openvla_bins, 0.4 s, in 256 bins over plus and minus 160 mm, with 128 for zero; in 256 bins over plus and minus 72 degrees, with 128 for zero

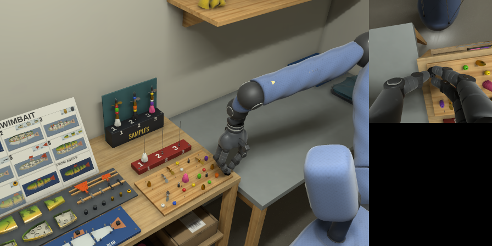R 170 163 1500, -5 80 59, -89 23 -39, 3, tips 0 -13 175, 15 13 177, -15 12 177. Base. Camera 1937, 5 -81 -59

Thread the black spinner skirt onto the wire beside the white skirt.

97 92 115 128 128 128 3 128 126 129 128 129 129 128 129 129 128 128 128
